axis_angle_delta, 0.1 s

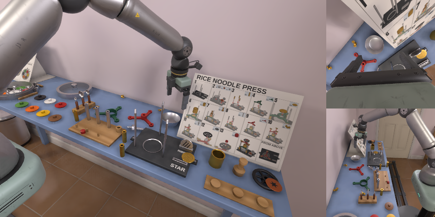R 575 -337 162, 13 0 -99, -59 -80 -8, 110. Base. Camera -41 -518 490, 80 31 -51, 41 -91 9

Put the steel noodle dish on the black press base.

position: 2.8 1.8 -4.6; rotation: 0.05 0.67 -0.74 8.7
base: 0.0 0.0 0.0
